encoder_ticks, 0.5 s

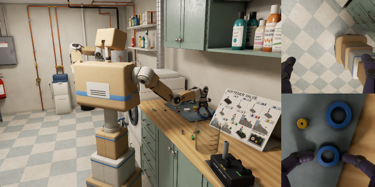R joints 39 23 27 59 -3 -96 90, 454 -575 11, 10 -7 -99, -53 -85 0, 49, tips 0 -33 131, 0 32 131. L joints 139 45 -133 108 -76 29 -126, 365 367 227, 0 0 -100, 0 -100 0, 126, tips 0 75 146, 0 -74 147. Torso joints 569. Base. Camera -1166 -889 642, 85 46 -26, 47 -88 -2
2493,2313,2357,2719,2010,957,3072,49,0,-33,131,0,32,131,3633,2565,536,3278,1188,2377,611,126,0,75,146,0,-74,147,569,0,0,2048

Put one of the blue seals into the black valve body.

2491,2312,2356,2708,2012,971,3072,48,0,-31,131,0,30,131,3632,2564,536,3276,1188,2377,610,126,0,75,146,0,-74,147,569,0,0,2048
